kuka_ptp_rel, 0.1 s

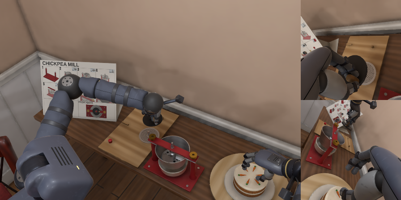R joints 92 53 -80 66 140 -82 -71, 584 -264 228, 3 34 -94, 7 94 34, 36, tips 15 21 124, 24 73 126, 6 72 125, -10 40 66, -21 39 60. L joints 116 28 -110 97 80 -100 119, 571 177 199, 0 0 -100, -56 -83 0, 6, tips 15 -35 124, 24 -55 125, 5 -56 125, -10 -43 55, -22 -42 51. Torso joints 566. Camera -11 -473 1096, 49 56 -67, 70 -71 -9

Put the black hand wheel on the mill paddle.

L: PTP_REL {A1 2.18, A2 -6.11, A3 -2.67, A4 -4.67, A5 6.75, A6 -0.70, A7 5.43}
L: GRIP(0.0)
